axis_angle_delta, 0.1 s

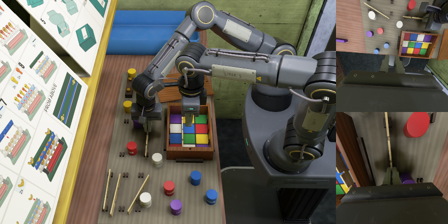R 553 -7 42, 0 0 -100, 100 1 0, 3. L 408 176 303, -1 0 -100, 0 -100 0, 15. Base. Camera 453 840 1050, 2 -68 -73, -100 -2 0

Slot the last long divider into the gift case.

right position: 0.0 0.0 0.5; rotation: 0.40 -0.85 0.35 0.1; gripper: 0.0
left position: 0.4 0.3 -0.5; rotation: -0.01 -0.25 0.97 1.8
base: 0.0 0.0 0.0
